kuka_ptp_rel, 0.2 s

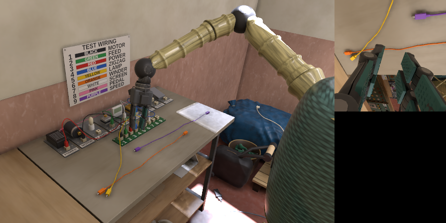R joints 120 31 52 102 -49 -52 88, 733 -35 175, -7 34 -94, -66 -72 -21, 29. Torso joints 679. Base. Camera 238 750 773, 36 -79 -50, -89 -46 7

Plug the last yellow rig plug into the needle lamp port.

PTP_REL {A1 -3.32, A2 -1.13, A3 2.81, A4 -1.88, A5 4.90, A6 0.81, A7 1.80}
GRIP(34.9)
